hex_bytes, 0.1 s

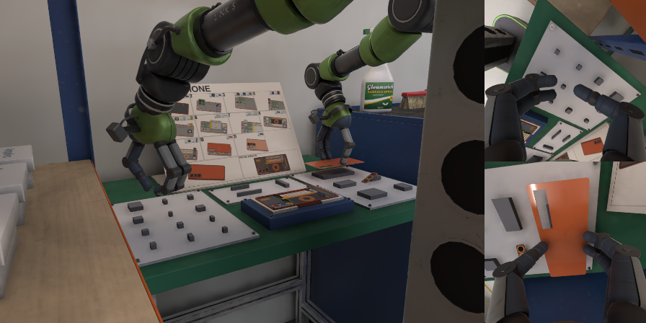R 256 219 967, -1 100 1, -45 -1 89, 53, tips 0 -35 145, 12 35 146, -12 35 146. L -150 186 572, 0 100 0, -84 0 55, 22, tips 0 20 130, 12 -19 131, -12 -19 131. Base. Camera 271, 0 23 97, 100 2 0

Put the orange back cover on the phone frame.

800800800800800800B36800800800800800800800800800800800800800800800D28800800800800800800800800800800800800
